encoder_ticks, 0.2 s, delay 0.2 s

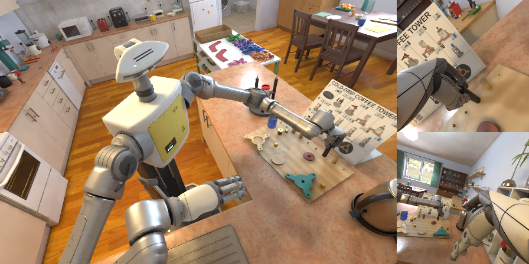R joints 10 70 11 138 -88 45 -157, 410 -168 417, 18 61 -77, 74 43 52, 104, tips 9 -10 133, 25 112 135, 7 113 135, -11 113 131. L joints 44 45 -43 74 27 -72 71, 773 433 97, 0 0 -100, -80 -60 0, 12, tips 16 -37 133, 25 -65 135, 5 -65 134, -11 -46 60. Torso joints 882. Base. Camera 529 -396 927, -40 58 -71, 88 45 -13
2167,2850,2168,3619,1052,2565,258,104,9,-10,133,25,112,135,7,113,135,-11,113,131,2544,2564,1557,2895,2354,1224,2855,12,16,-37,133,25,-65,135,5,-65,134,-11,-46,60,882,0,0,2048

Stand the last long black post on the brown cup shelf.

2165,2849,2169,3621,1051,2565,259,104,9,-10,133,25,112,135,7,113,135,-11,113,131,2548,2595,1559,2942,2376,1195,2859,0,17,-68,119,22,-49,128,5,-49,126,-11,-46,60,882,0,0,2048
